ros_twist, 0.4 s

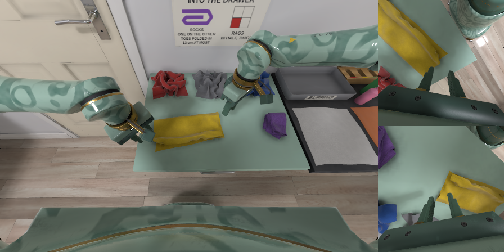R 475 -144 854, -5 9 -99, -70 71 10, 32. L 374 143 853, 12 -11 -99, -64 75 -16, 34. Base. Head 0 60. Camera 169 0 1271, 50 0 -87, 0 -100 0

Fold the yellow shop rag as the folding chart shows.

right_twist: {linear: {x: 0.019, y: 0.099, z: -0.023}, angular: {x: -0.10, y: 0.12, z: -0.42}}
right_gripper: {position: 0.035}
left_twist: {linear: {x: 0.004, y: -0.096, z: -0.021}, angular: {x: 0.12, y: -0.06, z: -0.35}}
left_gripper: {position: 0.035}
cmd_vel: {linear: {x: 0.000, y: 0.000}, angular: {z: 0.000}}
head: {pan: 0.00, tilt: 0.00}
